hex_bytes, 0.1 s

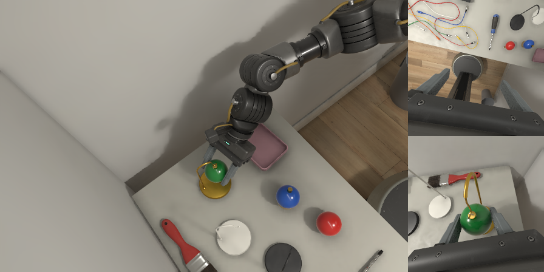R -73 849 291, -46 74 -48, -72 0 69, 59. L 407 523 49, 0 100 0, -59 0 80, 110. Camera 937, -11 90 42, 99 12 0

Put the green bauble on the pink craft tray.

7FC8017F78008008007C2800800800800800800000
